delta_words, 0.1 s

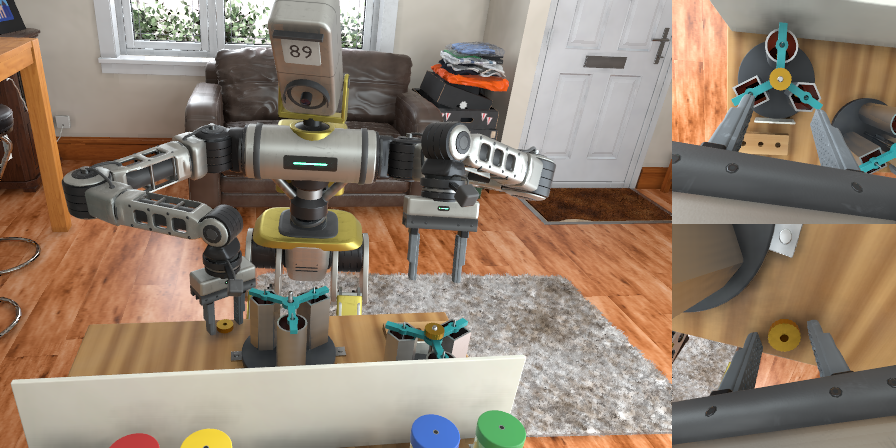R -174 655 844, 0 100 0, -79 0 -62, 48. L 186 457 741, -1 94 -34, -100 -1 1, 60. Base. Camera 675, 3 45 89, 100 -6 0

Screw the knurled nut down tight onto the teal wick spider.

R down 6 close 48 L right 0
